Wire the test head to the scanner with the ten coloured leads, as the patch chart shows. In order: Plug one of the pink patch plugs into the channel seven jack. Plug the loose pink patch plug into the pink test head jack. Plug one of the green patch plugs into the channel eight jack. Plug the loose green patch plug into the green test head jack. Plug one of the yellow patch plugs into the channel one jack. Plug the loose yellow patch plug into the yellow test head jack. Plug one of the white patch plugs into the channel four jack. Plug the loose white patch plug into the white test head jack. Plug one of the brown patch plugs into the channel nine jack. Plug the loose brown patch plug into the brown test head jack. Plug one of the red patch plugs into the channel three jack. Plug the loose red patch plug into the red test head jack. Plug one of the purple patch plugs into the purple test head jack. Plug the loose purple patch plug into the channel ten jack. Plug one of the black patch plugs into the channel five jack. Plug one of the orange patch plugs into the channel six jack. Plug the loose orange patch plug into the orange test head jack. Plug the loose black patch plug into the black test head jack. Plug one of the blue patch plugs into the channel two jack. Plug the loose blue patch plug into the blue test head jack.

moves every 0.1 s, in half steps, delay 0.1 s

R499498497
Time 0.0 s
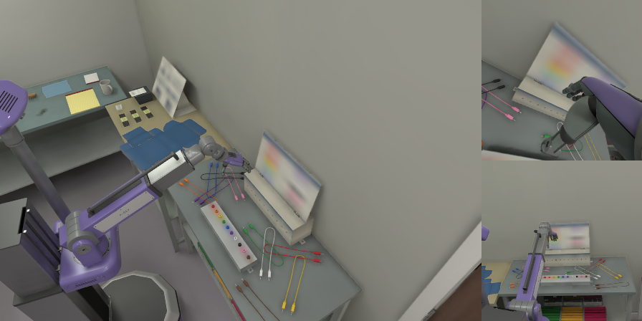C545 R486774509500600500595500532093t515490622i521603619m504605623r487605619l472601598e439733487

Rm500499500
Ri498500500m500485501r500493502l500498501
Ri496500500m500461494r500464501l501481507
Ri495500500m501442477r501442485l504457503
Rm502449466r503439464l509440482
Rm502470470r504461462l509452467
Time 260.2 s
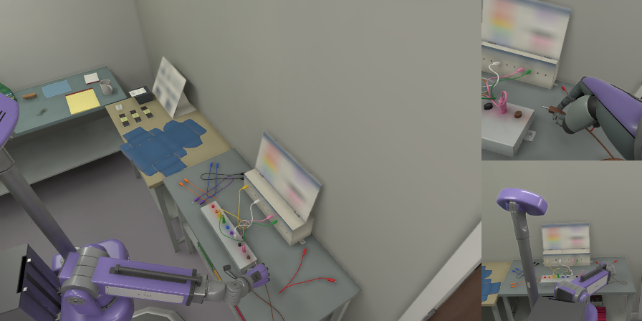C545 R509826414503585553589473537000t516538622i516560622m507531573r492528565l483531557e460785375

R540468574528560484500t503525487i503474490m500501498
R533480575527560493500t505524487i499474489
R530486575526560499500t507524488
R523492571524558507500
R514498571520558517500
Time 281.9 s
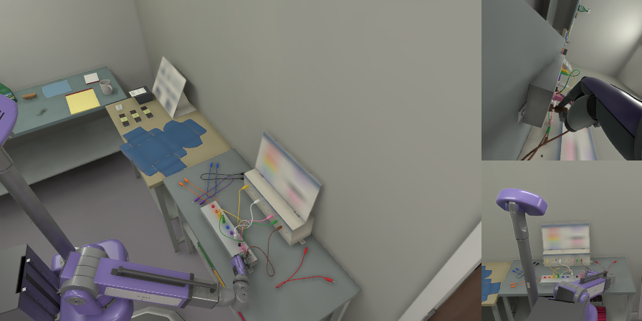C545 R499834433559536572428483567000t506547619i515565623m507533571r492529564l483531556e468807378

R507514500498500515500
R507514500498500508500
R507514500498500503500
hold
hold
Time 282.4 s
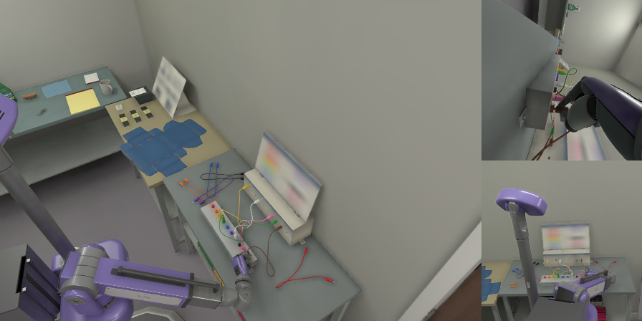C545 R499835433555541573429476567000t505548618i515565623m507533570r492529564l483531556e471807378

hold
R508514498
hold
R509516496
R509516496
R508514498
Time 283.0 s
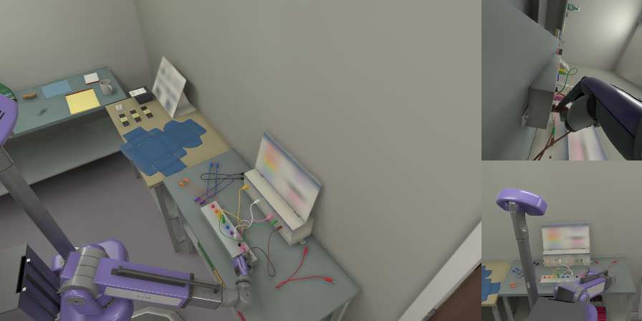C545 R499836433554541573429476566000t505548618i515566623m507533570r492529564l483531556e471808378

R508512498
hold
hold
R504506500492500493500t508517492i504475493r500500499
R503500502486500488500t500499500i500499500m500500501r500500499l499500500
R502498504482500483500i500501500m500501500r499500500l500500499
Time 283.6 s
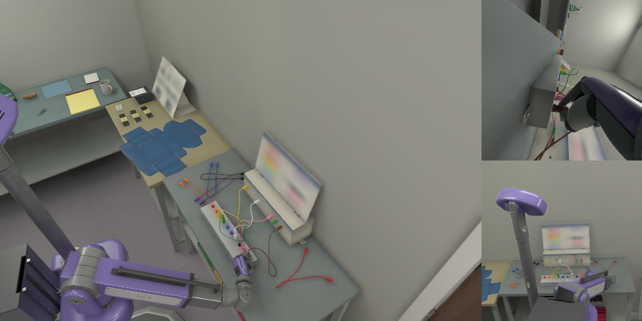C545 R499836433555542572429479567000t506547618i516566623m507533570r492529564l483531556e471807378

R500496504482502483500m500500499r499500500l501500500
Rt500501499i500501500m500500499r501500500l501500500
R499498502496500495500t500500499r501500500
Rt500496500i500504500m500500501l500500501
R500498500t504488502i500505500m500502505r499501505l500500506
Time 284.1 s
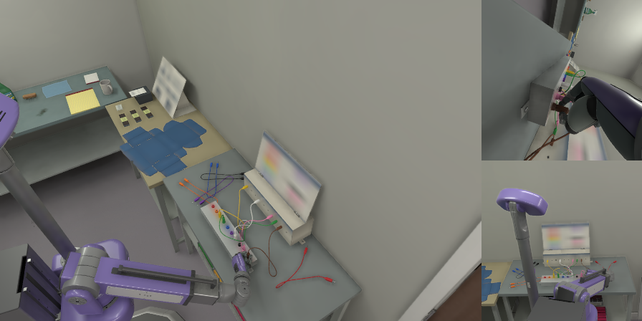C545 R500835433559543568428492569000t506544618i515569623m506533570r493529564l483531555e468802380

Rt507484503i500504500m500501510r499501506l499500510
Rt507488503i500501500m500500509l500500506
R494498494i500498500m500501509r500500506l500501508
R487494486t502498501i499497500m500502507r500500505l500501505
R484490472502506501500i499497499m500502504r500500504l499502504
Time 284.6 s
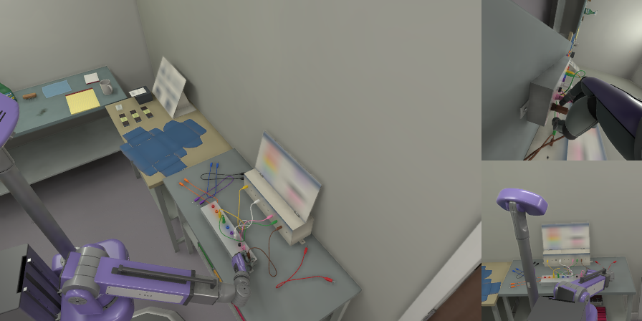C545 R499835433559543568428492568009t514529622i515572623m506534582r492530573l482531565e468802380

R485484454502516504500t501500500i500497500m500501503r500501502l500501502
R505484452508532509500i500497500m500501502r500501502l500501502
R535488463515548513500r499501502l500500503
R561494478521560519500i500498500
R568496486524566526500l500500501
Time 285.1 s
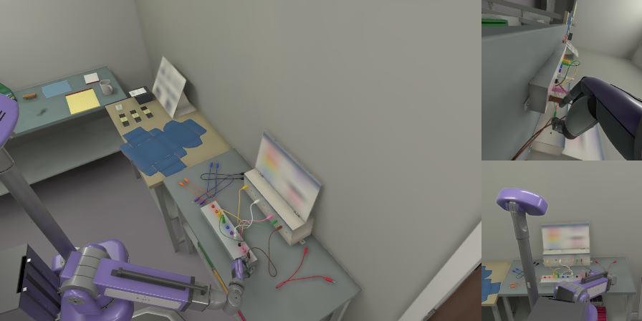C545 R500832424569543557443484581008t515528622i515568623m507536587r492531577l482533569e460801374

R565498492529566530500l501500501
R563496495532566532500
R562496497534566533500
R559496502535564534500
R558496504539562536500
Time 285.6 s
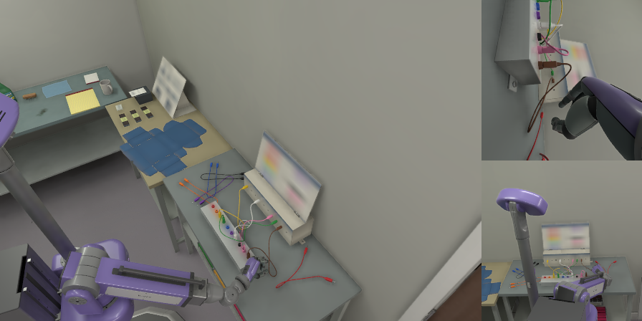C545 R519832420580555524507452588008t515529622i515567623m507536587r491531579l482532570e457803380

R559494506542560538500
R559494509542556538500
R557494513545554538500
R556496514547554539500
R556494519548552541500
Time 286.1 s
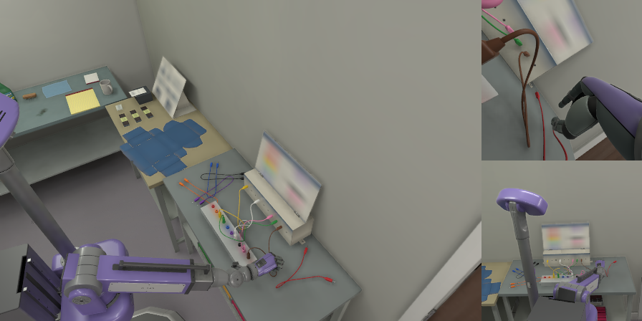C545 R533832422566575511562438549008t515529622i515567623m507536587r491531579l482532570e461801393

R557494521548550541500
R557492521548546541500
R556492523547544543500
R558494527548542544500
R558498531547540546500
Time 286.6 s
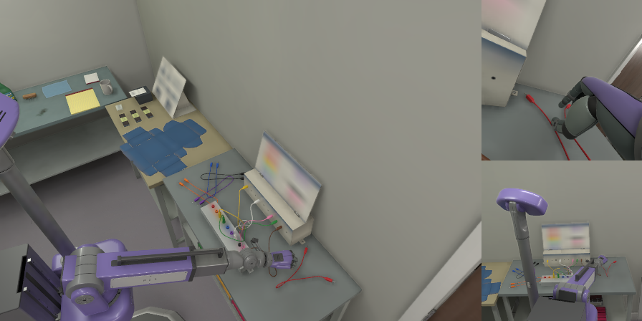C545 R546832428541588524591460494008t515529622i515567623m507536587r491531579l482532570e476793407

R562502533546538545500
R561510535540532542500
R553524536532524537500
R540532530520514525500
R523532520509506512500
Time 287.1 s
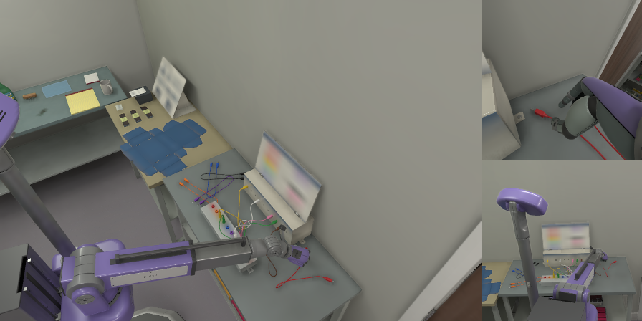C545 R560835438518587546592502461008t515529622i515567623m507536587r491531579l482532570e499787415

R508522509
hold
R497500501
hold
R498498499
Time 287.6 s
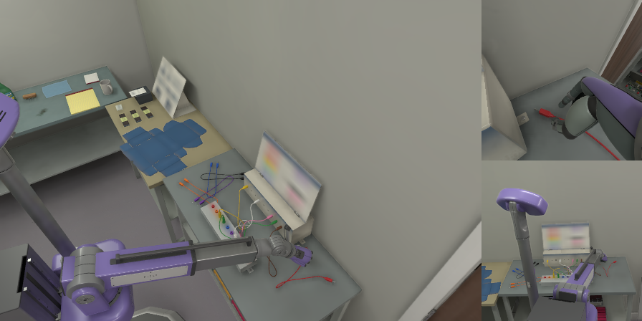C545 R562839440516586548591505459008t515529622i515567623m507536587r491531579l482532570e504791417

hold
R502500501
R503502506
R505508515
R509512521
R510520522501500498500
R511522518
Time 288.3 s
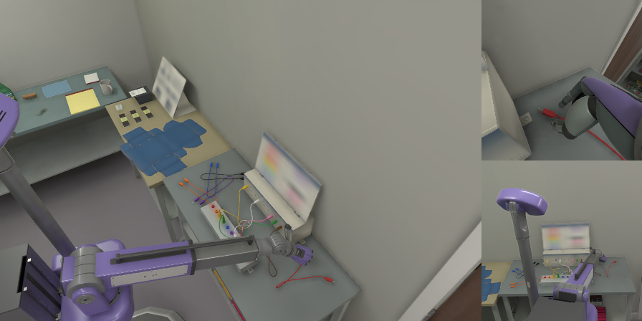C545 R563841443516586548591505459008t515529622i515567623m507536587r491531579l482532570e505792420

R506520510
R501514503
R498506499
hold
hold
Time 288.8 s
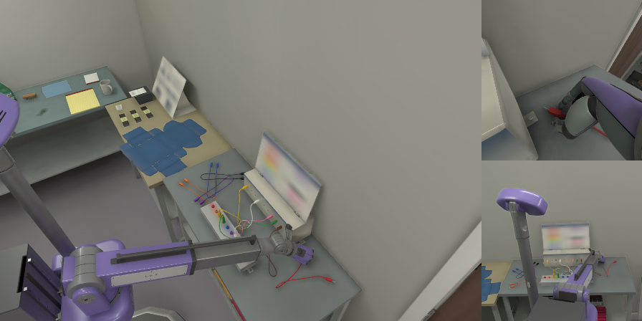C545 R565846446517586548591505459008t515529622i515567623m507536587r491531579l482532570e507797422

R498498499
Rt500501500i500498500
R498500499t500504500i501495499
R499502497i501495499
R499504497t500504500i500498500
R499504497t500504500i499502500
Rt500504500i500502500
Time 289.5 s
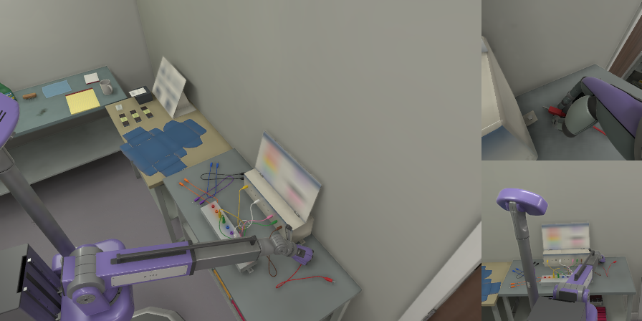C545 R565847446517586548591505459002t515532622i516563622m506536587r491531579l482532570e507797422

Rt499504500i500498500
Rt499505500i500499500
Ri500501500
Rt498505500i500499500
R500502500t499505499i501496499
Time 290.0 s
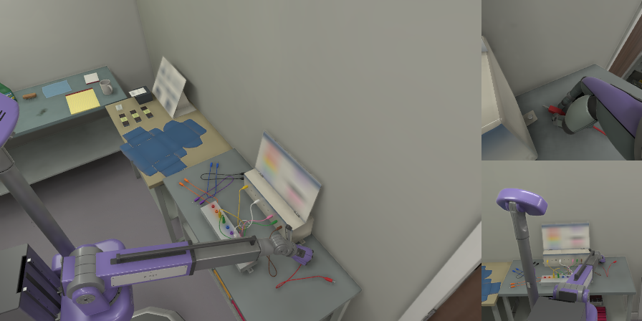C545 R565847446517586548591505459000t517536622i516563622m506536587r491531579l482532570e507798422

Rt498506499
Rt498505498
Rt500515494i502487497m500499497r500500497l501500498
Rt502524488i504477492m500498496r501499496l501499496
Rt502526486i504473490m500498496r501499496l502499496
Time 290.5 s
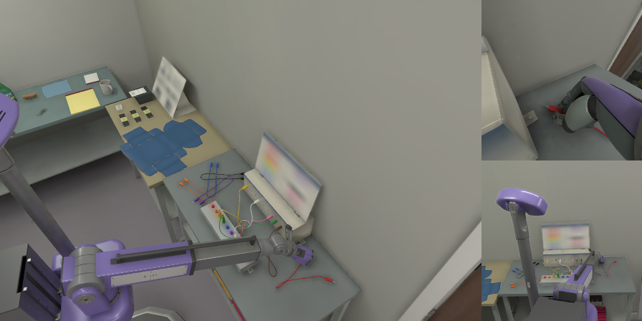C545 R565847446517586548591505459000t517539622i517561622m506536586r491531578l482532569e507798422

Rt502526487i502472489m500498496r500499496l502499496
R499500497t503525487m500498496r500499496l502499496
Rm500498496r500499496l501499496
Ri505473490m500499496r500499496l501499496
Rm500499496r500499496l500500497
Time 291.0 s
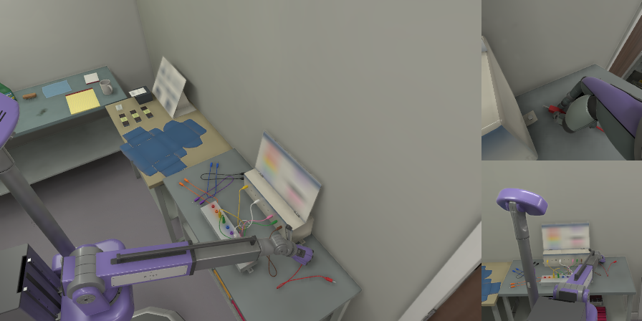C545 R565847446517586548591505459000t517540622i516560622m506534581r492529572l484530562e507798422

Rm500499496r500499496l500500497
R498496499m501499496r500499496
R498484499m501499496r500499496l500500498
R497462498500502500500t503524488i504476491m500499496r500500496l500501498
R491436495503504499500t502516493i502485495m500499496
R482414492504508498500t502512495i501489497m500499496r500500497
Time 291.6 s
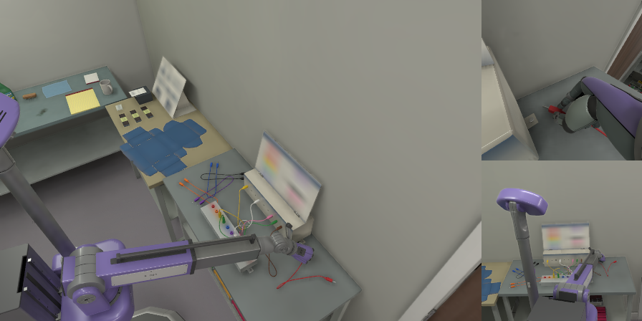C545 R565842446517586548591505459000t517540622i517560622m507532574r492528566l483531557e506795423

R470392485506512497500m500500497r500501497
R450394478505518499500t502513495i502486496m500500497
R425414466505522503500t502515494i503482495
R404442470502524508500t502518492i503480493
R389472491502524513500t503521490i504478492
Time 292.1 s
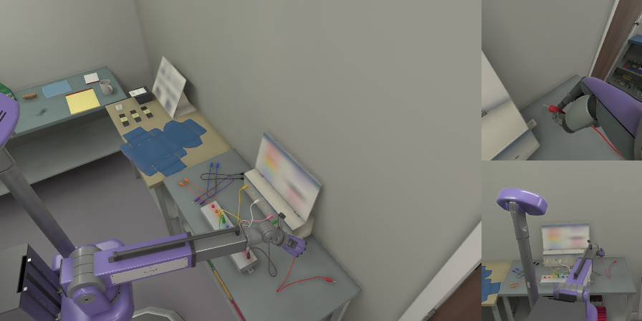C545 R555821441524584549585506448000t517539622i516561622m507532570r492529564l483531556e494775420

R386492524499522513500t503524488i504476491
R398500561499520513500t504526487i505474490
R411500589497518512500
R422500607497518510500i503473489
R428500613494518506500
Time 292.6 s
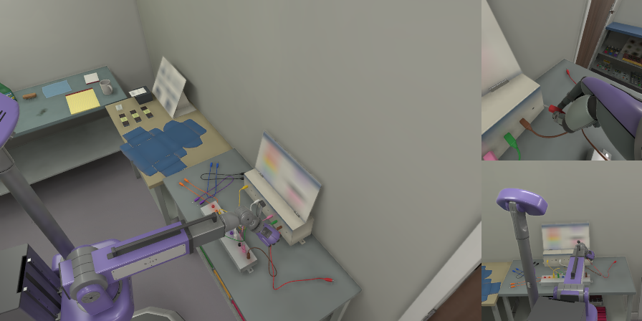C545 R528817452524587544572514432000t517540622i516561622m507532570r492529564l483531556e473769432

R431500615495520501500
R434500614494520499500
R434500614495518497500
R434504614494516494500
R433506611495514493500
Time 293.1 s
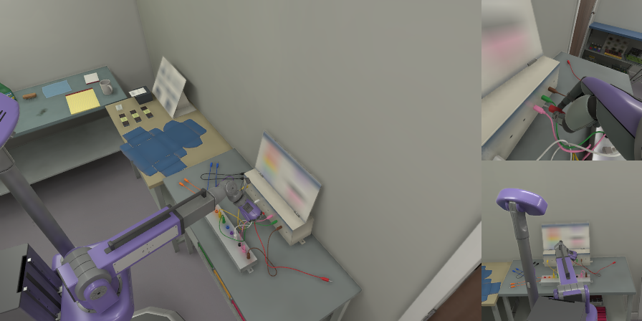C545 R513817478531588535560511421000t517540622i516561622m507532570r492529564l483531556e459769464

R436512611494512490500t502523488i504476491
R436522611494508490500t501515493i502484495
R451536601495506493500t501511496i501488497
R475548578495504497500t502512495i501486496
R499550553t502511496i502487497
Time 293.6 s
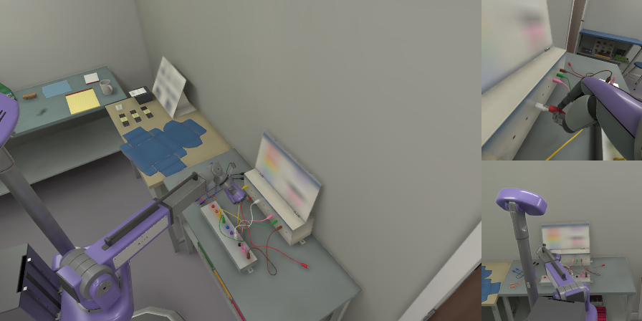C545 R497824508542587526552501415000t517539622i516561622m507532570r492529564l483531556e446776494

R512540528t502512495i502488497
R510524510
hold
R501500498500500500500
hold
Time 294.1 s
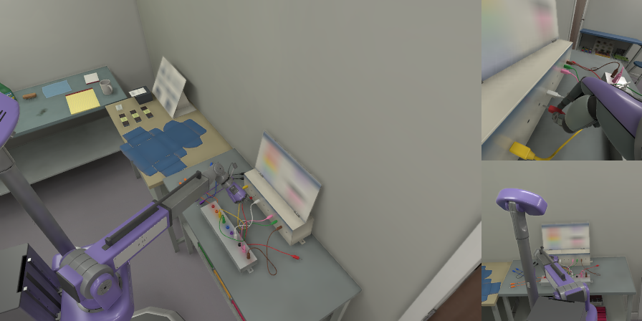C545 R499831514541587525552500414000t517538622i516560622m507532570r492529564l483531556e447784502

hold
hold
hold
R499496497
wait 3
R499498497501498498500
R501498498503492495500
R503496499504490493500
R506496501
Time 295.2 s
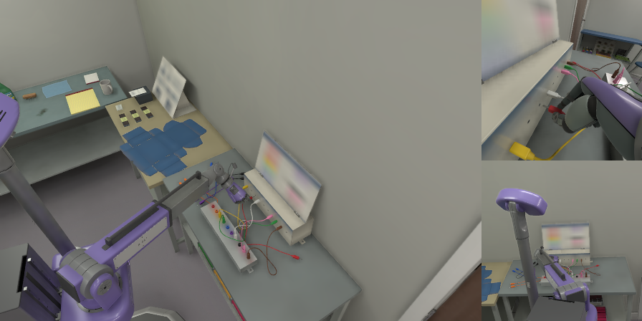C545 R499831514542587526553500415000t517538622i516560622m507532570r492529564l483531556e447785502

R508498502
R509498505
R507498504
R508496502
R508498502
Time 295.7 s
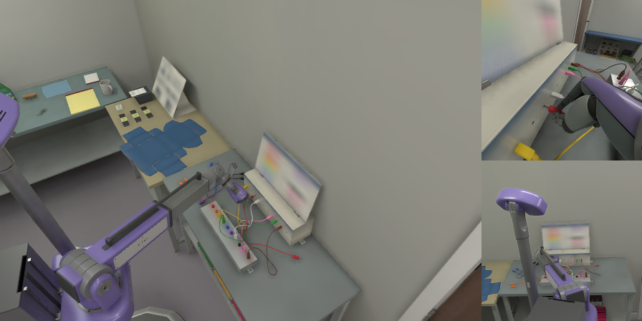C545 R501831515543586529556500417000t517538622i516560622m507532570r492529564l483531556e448785501

R510498503t502516494i502486496
R499498497t503519492i502483495
Rt504520491i503482494
hold
hold
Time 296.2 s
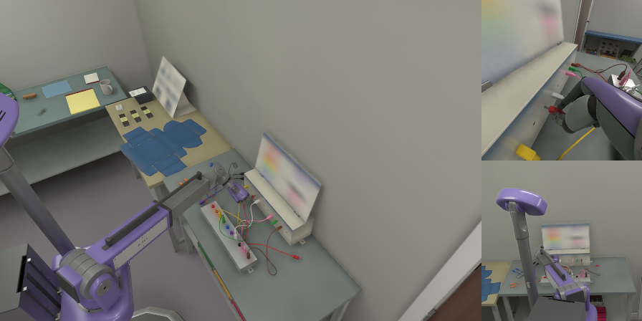C545 R502831515543586529556500417000t516539622i516560622m507532570r492529564l483531556e448785501

hold
hold
R502500501500502500500t504523489i504477492m500500501
R504500505500506500500t506534480i507466484l501500502
R506500506500510500500t507538475i508461479l501500501
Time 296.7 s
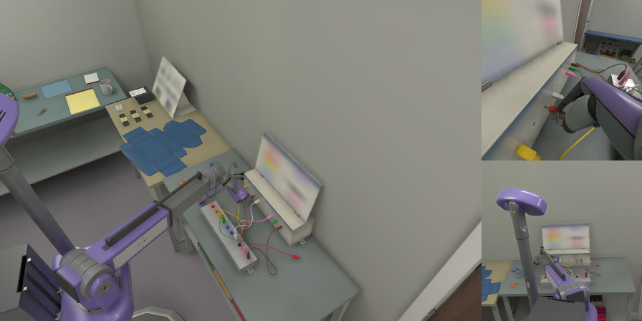C545 R502831515543586528555500417000t516539622i516560622m507532570r492529564l483531556e448785502

R508500507500512500500
R511502509500514500500t508537476i509460479
R512502511500514500500m500500499
R510502510502516501500
R510502510503516499500
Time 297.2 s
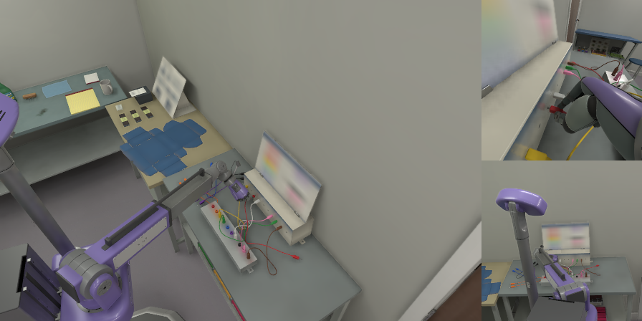C545 R503831517546586523545499411000t515541621i516561622m507532570r492529564l483531556e451786508

R515502511501514498500
R515502511500510500500
R516504512500508500500t508536476
R516504512500506500500
R516504512500504500500
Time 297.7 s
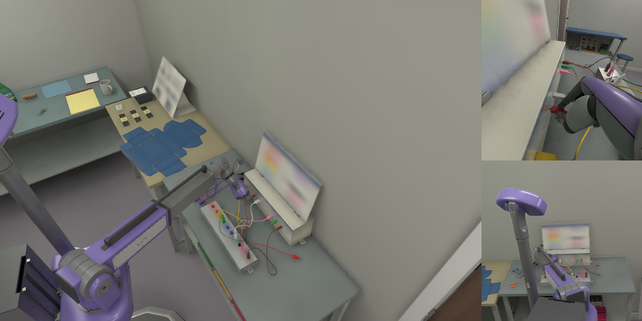C545 R504831518548586518535500406000t511543620i516562622m507532570r492529564l483531556e453786513

R516506512
hold
hold
hold
hold
R506506501502490501500t506517492i504476493r500500499
